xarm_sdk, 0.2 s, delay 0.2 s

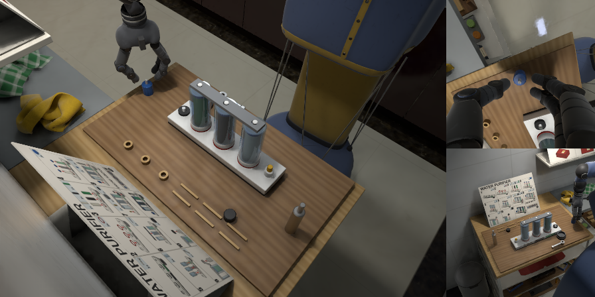R 601 -374 86, 0 -1 -100, -86 50 0, 40, tips 0 -32 176, 15 30 178, -15 30 178. Camera 1069 230 760, -48 -32 -82, -60 80 4
arm.set_servo_cartesian([600.6, -374.4, 86.2, -179.8, -0.3, -120.1])
arm.set_gripper_position(223)
arm.move_thumb(0.0, -32.1, 176.4)
arm.move_index(15.2, 30.4, 178.1)
arm.move_middle(-15.2, 30.4, 177.9)

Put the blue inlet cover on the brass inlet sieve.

arm.set_servo_cartesian([605.5, -375.4, 56.7, -179.7, -0.3, -120.1])
arm.set_gripper_position(217)
arm.move_thumb(0.0, -30.2, 176.4)
arm.move_index(15.2, 28.4, 178.1)
arm.move_middle(-15.2, 28.4, 177.8)
